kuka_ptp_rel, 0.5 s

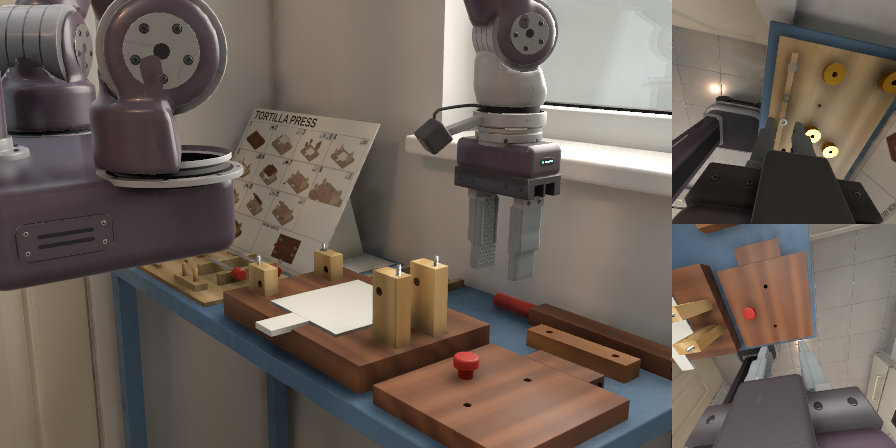R joints 25 20 20 116 0 24 -26, 352 -325 190, -1 0 -100, 1 -100 0, 40. L joints 52 42 36 84 0 18 39, 297 490 47, 0 0 -100, 100 1 0, 26. Torso joints 758. Base. Camera -213 -820 409, 57 79 -24, 81 -59 -1

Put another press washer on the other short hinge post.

R: PTP_REL {A1 0.04, A2 0.00, A3 0.01, A4 0.01, A5 0.03, A6 -0.03, A7 -0.06}
L: PTP_REL {A1 0.09, A2 2.99, A3 0.64, A4 -1.78, A5 0.00, A6 -1.86, A7 -0.09}
